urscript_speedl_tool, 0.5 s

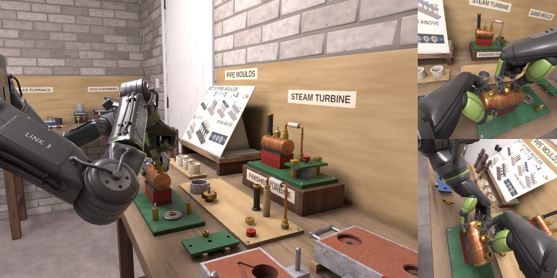R -151 218 845, 1 100 1, 34 -1 94, 0, tips 3 38 124, 27 57 125, 7 45 70, -9 41 62, -22 40 56. L -167 257 884, 29 72 -63, -91 0 -42, 44, tips 15 -16 124, 21 -74 125, 4 -75 125, -13 -69 122, -27 -71 109. Camera 1196, 0 18 98, 100 1 0

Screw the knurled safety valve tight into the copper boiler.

speedl(in_tool([0.000, 0.000, 0.000, 0.00, 0.00, 0.00]), a=5) # right
rq_move(255) # right
set_thumb([0.013, -0.001, 0.000]) # right
set_index([-0.007, 0.000, -0.001]) # right
set_middle([0.000, 0.000, 0.000]) # right
set_ring([0.000, 0.000, 0.000]) # right
set_little([0.000, 0.000, 0.000]) # right
speedl(in_tool([0.000, 0.000, 0.000, 0.00, 0.00, 0.00]), a=5) # left
rq_move(179) # left
set_thumb([0.000, 0.000, 0.000]) # left
set_index([0.000, 0.000, 0.000]) # left
set_middle([0.000, 0.000, 0.000]) # left
set_ring([0.000, 0.000, 0.000]) # left
set_little([0.000, 0.000, 0.000]) # left
